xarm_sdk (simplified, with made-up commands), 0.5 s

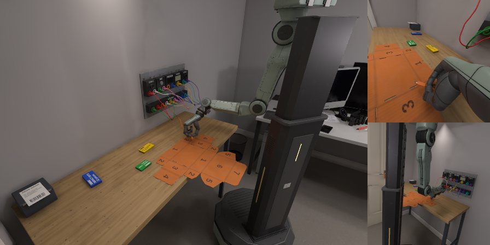R 274 420 31, -43 9 -90, 20 98 0, 0, tips 23 47 128, 25 62 130, 8 52 78, -13 50 70. Base. Camera -739 787 689, 85 -26 -45, -30 -96 0
arm.set_servo_cartesian([273.5, 420.4, 30.5, -180.0, -26.0, 168.6])
arm.set_gripper_position(0)
arm.move_thumb(23.3, 46.5, 128.4)
arm.move_index(25.2, 62.0, 130.3)
arm.move_middle(8.3, 52.5, 78.4)
arm.move_ring(-13.5, 49.8, 70.1)
base.move(0.0, 0.0, 0.0)

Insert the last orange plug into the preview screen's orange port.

arm.set_servo_cartesian([276.2, 419.5, 36.7, -180.0, -26.1, 164.4])
arm.move_thumb(24.6, 60.2, 120.2)
arm.move_index(28.2, 48.7, 121.7)
arm.move_middle(8.3, 53.0, 76.1)
arm.move_ring(-13.5, 50.5, 68.1)
